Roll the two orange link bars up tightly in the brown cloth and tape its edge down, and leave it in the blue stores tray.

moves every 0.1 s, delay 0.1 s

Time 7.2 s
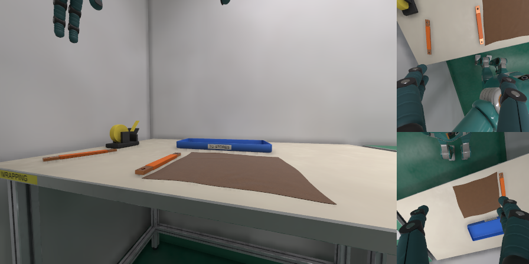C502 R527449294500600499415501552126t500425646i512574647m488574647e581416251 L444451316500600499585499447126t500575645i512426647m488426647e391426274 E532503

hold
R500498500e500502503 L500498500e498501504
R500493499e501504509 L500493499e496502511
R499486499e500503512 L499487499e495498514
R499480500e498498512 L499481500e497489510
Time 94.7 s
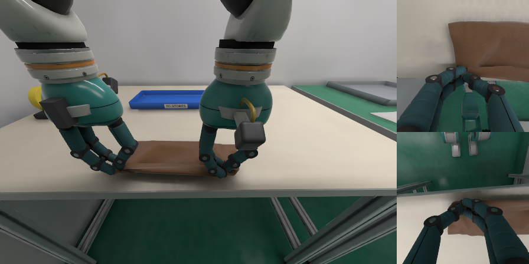C534 R512548289500600500400500502000t500496646i512507647m488507648e585473290 L462547290500600500600500498000t500508646i512497647m488497647e390479275 E500534

R500508492 L499509492
R500503497
L500500500
hold
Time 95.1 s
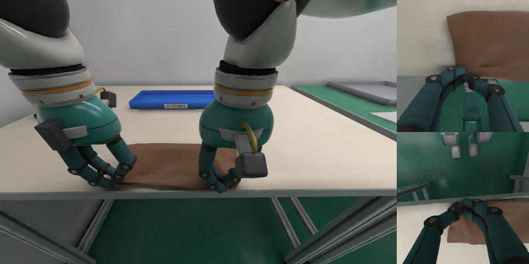C534 R512551286500600500400500501000t500496646i512507647m488507648e584475290 L462551287500600500600500498000t500508646i512497647m488497647e389482274 E500534

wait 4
R501500500t500515491i500489494m500488494 L499500500t500486492i500510494m500511494
R502499500t500493497i500507498m500507498 L498500500t500506498i500490499m500491499
Rt500475499i500521499m500521499 L498500500t500523500i500476500m500476500
R502500500t500474500i500524500m500523500 L498499500t500527501i500477500m500477500
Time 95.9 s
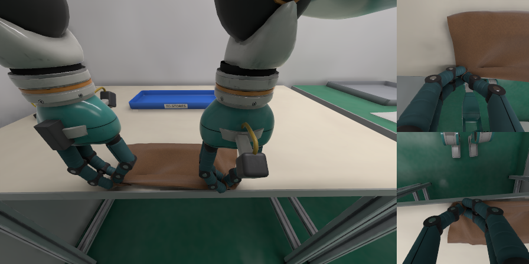C534 R512551286500600500400500502000t500495645i512507647m488508647e585475290 L462551287500600500600500498000t500508645i512496646m488496647e389482274 E500534

R502500500t500476501i500522501m500522500 L498499500t500522501i500477500m500476500
R501498500t500488500i500512500m500511500 L499498500t500510500i500487500m500487500
R500494500t500495500i500505500 L500495500t500503500
R498486500 L502486500
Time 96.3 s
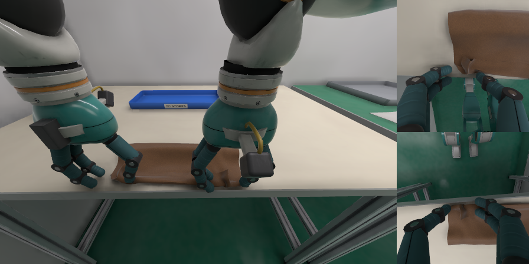C534 R513551286500600500400500502047t500467645i512532647m488532647e585475289 L461551287500600500600500498047t500534646i512470646m488470647e388481274 E500534

R497480501500499500500 L504480501500499500500
R496483503500494500500 L505483503501494500500t500499500
R496490506500489500500 L505490506500489500500e505493505
R496496507499485500500 L505495507500485500500
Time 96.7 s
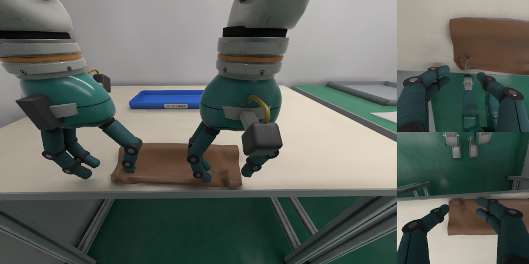C534 R511544287500600500400500496049t500466645i512533647m488533647e584470290 L462544287500600500600500504050t500534646i512467647m488468647e390478276 E500534

R496497509500483500500 L505497508500483500500
R496499509500482500500 L505499508500482500500
R496499509500482500500e495494502 L505499509500482500500
R496499509500482500500 L505499509500482500500
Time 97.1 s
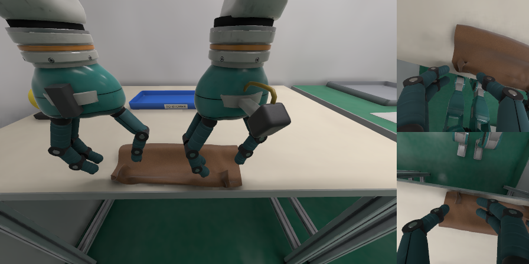C534 R509541289500600500404500474049t500466645i512533647m488533647e583468291 L464541290499600500596501526049t500534646i512467647m488468647e391476276 E500534

R496498509500482500500 L505498509501482499500
R496498508500482500500 L505498508501482499500
R496499508500482500500 L505499508500482500500
R496499509501483500500 L505499508500482500500
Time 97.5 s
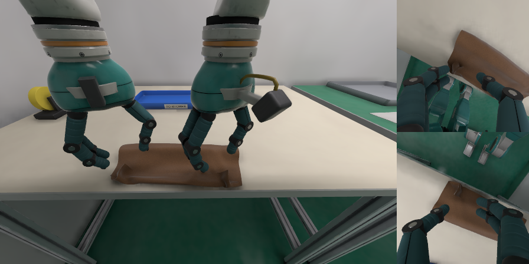C534 R508541293500600499416500446049t500466645i512533647m488533647e580466291 L466540294500600500584500554049t500534646i512467647m488468647e394478278 E500534

R496499510501483500500 L505499509500482500500
R496499509500482500500 L505499509501483500500
R496499508500482500500 L505499509501483500500
R497498509500482500500 L505498509500482500500
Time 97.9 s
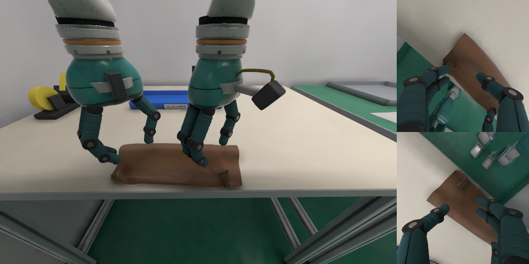C534 R506540297500600499431500428049t500466645i512533647m488533647e579465292 L468540297499600500569500572049t500534646i512467647m488468647e396478279 E500534

R496498509500482500500 L505498508500482500500
R496499509500483500500 L505499508500482499500
R496499509501483500500 L505499509501482499500
R496499509501482500500 L505499509501483500500
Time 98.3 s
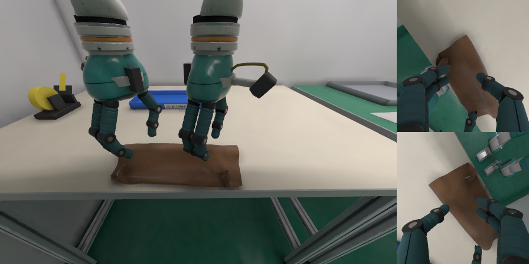C534 R504540301500600499452499412049t500466645i512533647m488533647e577465292 L470539301500600500548501588049t500534646i512467647m488468647e399479281 E500534

R496499509500482500500e494495502 L505498508500483500500
R497499509500482500500 L505498508500482500500
R496499509500482500500 L505499509500482500500e507498504
R496499508500483500500 L505499509501483500500
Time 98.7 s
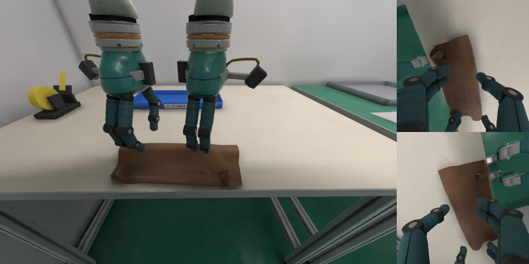C534 R503541305500600499476500403049t500466645i512533647m488533647e575466293 L473540305500600500523501597049t500534646i512467647m488468647e402482283 E500534

R497499507500485500500 L504500507501484500500
R498503504500490500500 L503503504500490500500
R499504502 L501505502
R500504501
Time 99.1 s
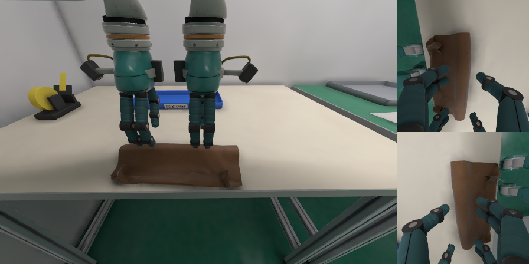C534 R502539307500600499498499400049t500466645i512533647m488533647e573464293 L474539308499600500502500600049t500534646i512467647m488468647e404480283 E500534

hold
R500500500
hold
R500501500 L500502500
R500510502501500500500 L500511500
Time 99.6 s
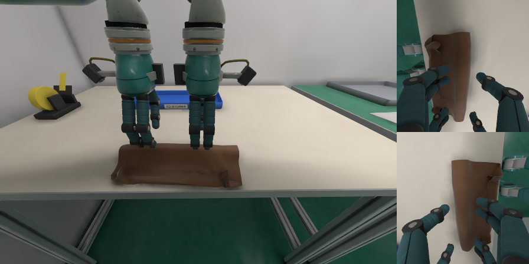C534 R501540308500600499498499400049t500466645i512533647m488533647e572465293 L474540308499600500501500600049t500534646i512467647m488468647e404481283 E500534

R501520503 L501520500
R501523502 L501523500
R500519501 L500519501501500499500
R500514500 L499515500
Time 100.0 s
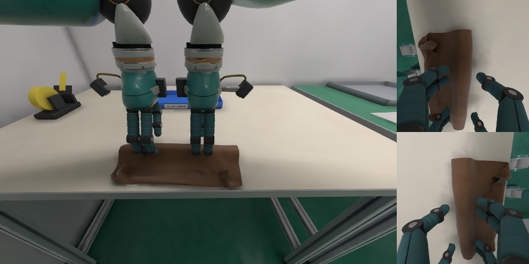C534 R502547309500600500498500400049t500466645i512533647m488533647e572468293 L474546308499600500501500600049t500534646i512467647m488468647e405484283 E500534

R500510500 L500510500
R500505500 L501505500
R500502500 L500502500
hold
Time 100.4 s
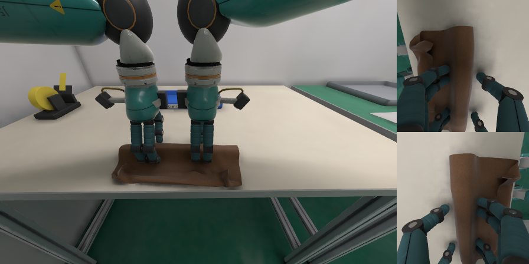C534 R502551309500600500499500400049t500466645i512533647m488533647e571471293 L474551308500600500501500600049t500534646i512467647m488468647e405487282 E500534

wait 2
Rt500504500i500496500m500496500 Lt500495500i500504500m500505500
Rt500505500i500495500m500495500 Li500505500
Rt500505500i500495500m500495500 Lt500495500i500505500m500505500
Rt500505500i500495500m500495500 Lt500494500i500505500m500506500
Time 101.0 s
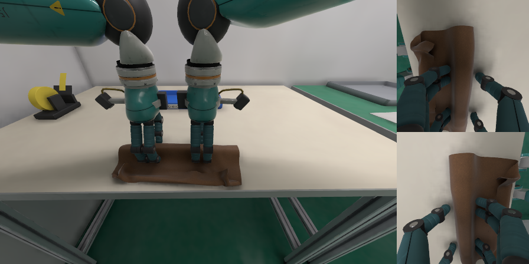C534 R502552309500600500499500400043t500469646i512530647m488529647e571471293 L474551308500600500501500600042t500530646i512471647m488471647e405487282 E500534

Rt500505500i500495500m500495500 Lt500494500i500505500m500506500
Rt500505500i500495500m500495500 Lt500494500i500505500m500506500
Rt500505500i500495500m500495500 Lt500494500i500505500m500506500
Rt500505500i500495500m500495500 Lt500494500i500505500m500506500
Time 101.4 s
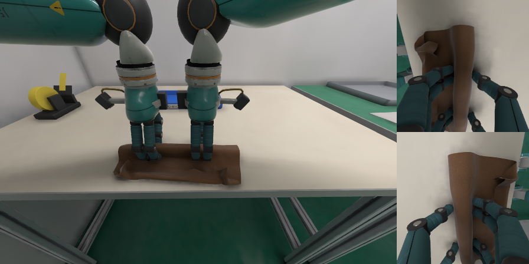C534 R502551309500600500499500400033t500474646i512525647m488524647e571471293 L474551308500600500501500600032t500525646i512476647m488477647e405487282 E500534

Rt500505500i500495500m500495500 Lt500494500i500505500m500506500
Rt500506500i500495500m500495500 Lt500493500i500505500m500506500
Rt500506500i500495500m500495500 Lt500493499i500505500m500507499
Rt500506500i500495500m500494500 Lt500492499i500506500m500507499
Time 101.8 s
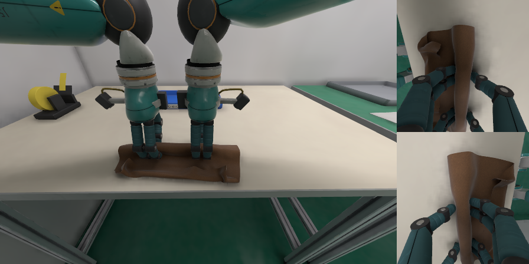C534 R502551309500600500498500400023t500479646i512519647m488519647e571471293 L474551308500600500501500600022t500520647i512481647m488481648e405487282 E500534

Rt500505499i500494500m500494500 Lt500497499i500506500m500503499
Rt500502498i500494499m500493499 Li500507499
Rt500502499i500493499m500492499 Li500508499
Rt500503499i500492499m500492499 Lt500495498i500504499
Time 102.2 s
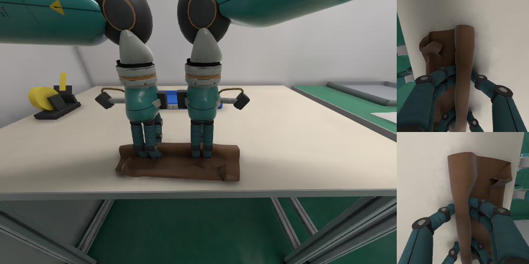C534 R502551308500600500499500400021t500478646i512516647m488516648e571471293 L474551308500600500501500600021t500521647i512483648m488482647e405487282 E500534

Rt500503499m500497499 Lt500485495i500510496m500510497
Ri500495499 Lt500476490i500517493m500517494
Rt500513495i500490496m500489496 Lt500469485i500523490m500522491
Rt500523491i500483493m500482493 Lt500470485i500523490
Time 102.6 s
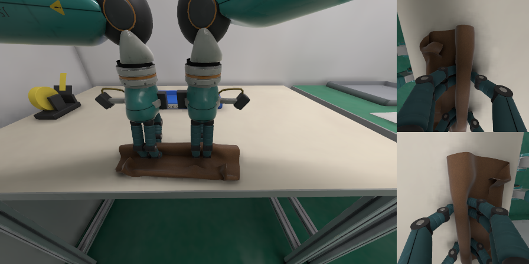C534 R502551308500600500499500400021t500477647i512515648m488516648e571471293 L474551308500600500501500600019t500520647i512483648m488483647e405487282 E500534

Rt500530486i500477489m500476489 L500500500
hold
hold
Ri500478490
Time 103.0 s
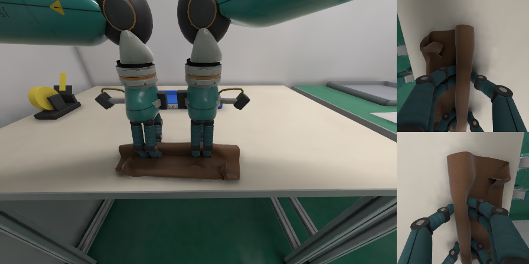C534 R502551308500600500499500400020t500478646i512514647m488515647e571471293 L474551308500600500501500600019t500519646i512484647m488483647e405487282 E500534

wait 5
Lm500521491
R500500500 L500498501
R500497499 L500495502
R500491499 L500489503
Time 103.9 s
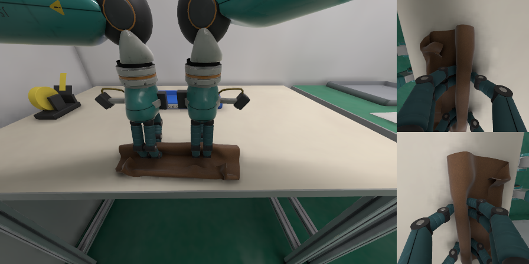C534 R502551308500600500498500400020t500478646i512514647m488515647e571471293 L474551308500600500501500600019t500519646i512484647m488483647e405487282 E500534

R500482501 L500481504
R500475504m500477490 L500475507
R500471509 L500470511
R500467516 L500466517499499501500
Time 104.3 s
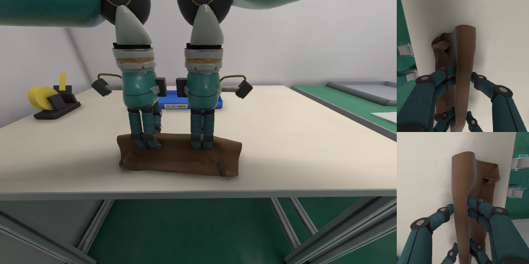C534 R502547310500600500498500400020t500478646i512514647m488515647e573470293 L475546310500600501502499600018t500519646i512484647m488483647e405485284 E500534

R500463526e497478501 L501462526
R501463532500499500500e494479501 L501462532
R501468535i500482491e491485501 L501468535t500476488
R500477536t500519491i500487494e487491501 L501477536i500514494m500514494
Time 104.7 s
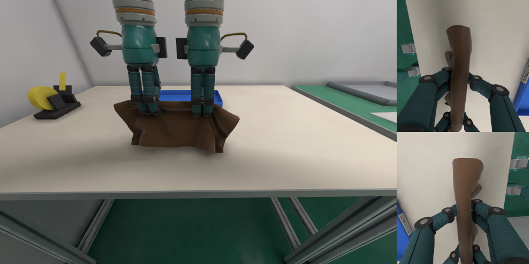C534 R502532320500600500498500400001t500488643i512505644m488506644e571461294 L475531321499600500501500600000t500509643i512492644m488491644e409477287 E500534

R500488537e483497502 L500489537
R500496538e480502502 L500496537
R501499539t500519490m500485493e477504502 L501499537500500500500
R501498533i500486494e478503501 L501499532
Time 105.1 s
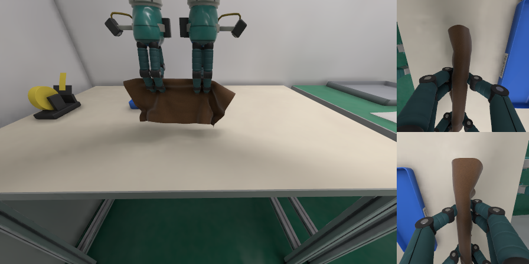C534 R503526336500600499498499400000t500488643i512505644m488506644e564460294 L475525337499600499501501600000t500509643i512493644m488491644e417472291 E500534

R500499518e487502500 L500499517
Rm500484493e497500499
L500499500
Rt500520490
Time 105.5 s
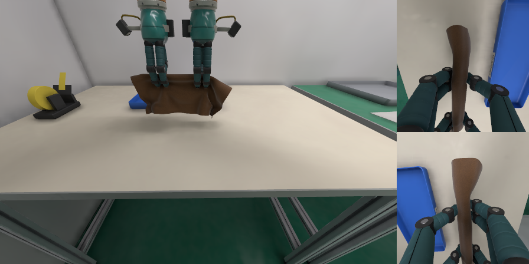C534 R503525345500600500499500400000t500488643i512505644m488506644e558461295 L475524346500600500501500600000t500509643i512493644m488492644e424471293 E500534

Ri500486493
L500500499
hold
hold
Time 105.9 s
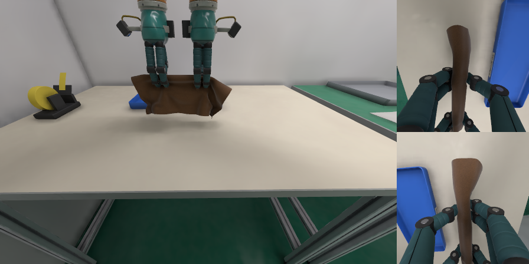C534 R503526345500600500499500400000t500488644i512505644m488506645e558461295 L475525346499600500501500600000t500509643i512493644m488492644e424471293 E500534

hold
hold
hold
hold
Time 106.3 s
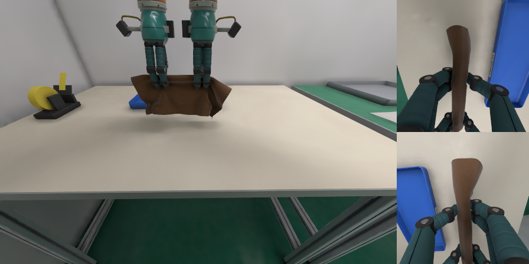C534 R503526345500600500499500400000t500488644i512505644m488506645e558461295 L475525346500600500501500600000t500509643i512493644m488492644e423471293 E500534

hold
hold
hold
hold
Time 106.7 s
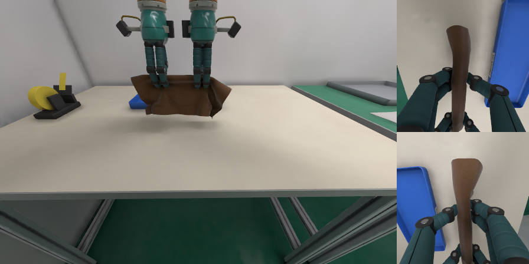C534 R503526345500600500499500400000t500488644i512505644m488506645e558461295 L475525346500600500501500600000t500509643i512493644m488492644e423471293 E500534

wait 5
R500510494 L500510495
R500520488 L500521488500501499500
R500523482 L500524482
R500518479m500484492 L500518479
